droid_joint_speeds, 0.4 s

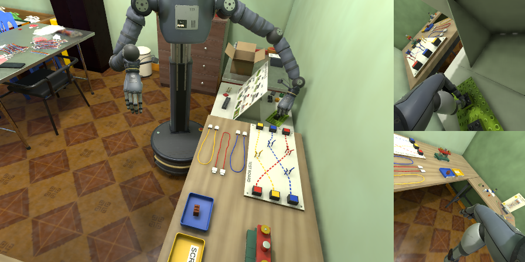R joints 11 30 -7 121 23 -89 21, 496 -271 260, 0 0 -100, 100 0 0, 96, tips 15 -12 123, 21 106 124, 4 106 125, -13 107 122, -28 104 102. L joints 26 67 -66 47 -36 51 71, 380 568 43, -5 5 -100, -63 77 7, 0, tips 16 -40 125, 18 -50 125, 7 -44 70, -10 -41 63, -21 -39 56. Torso joints 795. Base. Camera 1345 -196 845, -72 18 -67, 18 98 7

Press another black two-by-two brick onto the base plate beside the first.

[-0.02, 0.01, 0.03, 0.01, 0.02, 0.02, -0.01, 0.00, 0.000, 0.000, 0.000, 0.000, 0.000, 0.000, 0.000, 0.000, 0.000, 0.000, 0.000, 0.000, 0.000, 0.000, 0.000, -0.02, 0.19, -0.01, 0.31, -0.01, -0.10, 0.12, 0.82, -0.001, 0.057, 0.006, -0.009, -0.072, 0.008, -0.001, 0.000, 0.011, 0.000, 0.000, 0.005, 0.000, 0.001, 0.005, 0.001, 0.000, 0.000, 0.000]
